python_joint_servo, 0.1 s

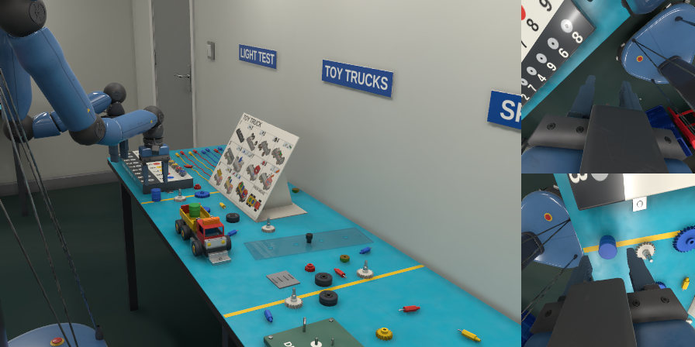R joints -41 25 67 0 -92 -49, 460 116 75, 0 0 -100, 100 0 0, 57. L joints 0 -10 123 0 -113 -52, 361 216 144, 0 0 -100, -78 -62 0, 41. Torso joints 736. Base. Camera 24 -1604 668, 42 85 -31, 90 -44 1
right.servo_j([-0.720, 0.436, 1.163, -0.004, -1.602, -0.847])
right.gripper.move(0.057)
left.servo_j([0.000, -0.172, 2.147, -0.003, -1.978, -0.902])
left.gripper.move(0.041)
torso.move(0.736)
base.move(0.000, 0.000, 0.000)

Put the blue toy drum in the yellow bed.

right.servo_j([-0.721, 0.442, 1.115, -0.003, -1.560, -0.846])
right.gripper.move(0.047)
